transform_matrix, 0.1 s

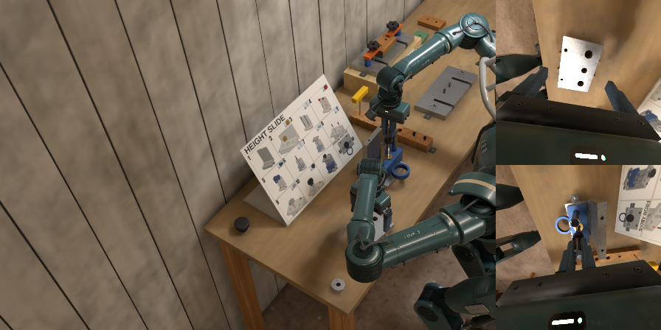R 433 -4 200, 0 0 -100, 100 7 0, 11. L 354 230 82, 0 0 -100, 99 -15 0, 108. Base. Camera -235 1193 1531, 52 -46 -72, -77 -62 -15
right matrix: -0.074 0.997 0.000 0.433 0.997 0.074 -0.001 -0.004 -0.001 0.000 -1.000 0.200; gripper: 0.011
left matrix: 0.154 0.988 -0.001 0.354 0.988 -0.154 -0.001 0.230 -0.001 -0.001 -1.000 0.082; gripper: 0.108
base: 0.000 0.000 0.000

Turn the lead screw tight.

right matrix: 0.424 0.906 -0.008 0.434 0.906 -0.424 -0.006 -0.003 -0.009 -0.005 -1.000 0.199; gripper: 0.000
left matrix: 0.154 0.988 -0.001 0.354 0.988 -0.154 -0.002 0.230 -0.002 -0.001 -1.000 0.082
